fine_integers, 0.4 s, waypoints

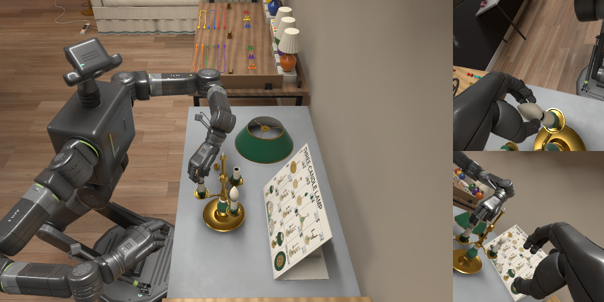R 332 -374 340, 35 54 -76, 41 64 65, 49, tips 15 15 124, 24 79 125, 6 78 125, -10 40 66, -22 39 60. L 372 -26 238, -1 0 -100, 55 84 -1, 24, tips 15 -27 124, 24 -66 125, 6 -66 125, -10 -43 56, -22 -42 51. Base. Camera 612 -890 1197, -12 72 -69, 99 16 0
33200,-37419,33972,7827,26690,9777,4893,1500,1475,12405,2356,7890,12508,634,7846,12530,-994,3995,6560,-2161,3884,5955,37203,-2614,23754,-8964,-30015,90,2410,1523,-2708,12394,2416,-6593,12517,631,-6643,12503,-1049,-4310,5625,-2187,-4164,5084,0,0,0

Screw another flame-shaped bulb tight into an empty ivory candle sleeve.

33208,-37406,33979,7822,26686,9773,4890,1506,1505,12405,2353,7849,12507,630,7825,12524,-995,3998,6574,-2142,3885,5958,37142,-2603,23776,-7637,-30423,71,2803,1515,-2434,12400,2397,-6823,12505,632,-6867,12497,-1070,-4332,5606,-2147,-4117,5105,6,-2,0
